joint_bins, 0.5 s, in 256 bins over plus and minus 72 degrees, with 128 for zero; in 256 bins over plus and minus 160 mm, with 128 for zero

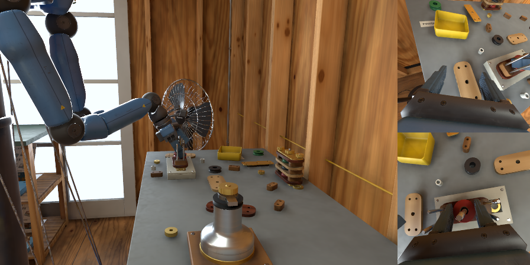R joints -40 14 93 -18 -84 -141, 523 68 927, 49 0 -87, 0 -100 0, 49. L joints 23 0 102 40 -76 127, 541 259 926, 60 -43 -68, -52 -85 8, 78. Torso joints 747. Base. Camera 444 -1023 1227, 13 97 -20, 99 -13 0

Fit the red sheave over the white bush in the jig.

125 124 128 121 137 133 96 128 128 128 128 128 128 212 128 128 128 128
